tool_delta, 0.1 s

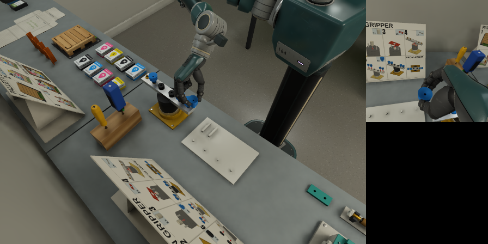R 0 547 462, 17 87 -45, -94 1 -34, 20, tips 15 29 124, 24 64 125, 6 64 125, -10 43 56, -22 42 51. Base. Camera 765, -5 82 57, 100 6 0

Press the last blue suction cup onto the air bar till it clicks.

R453521470496500505485t503527490i498485495m499485494r500499501l500500500
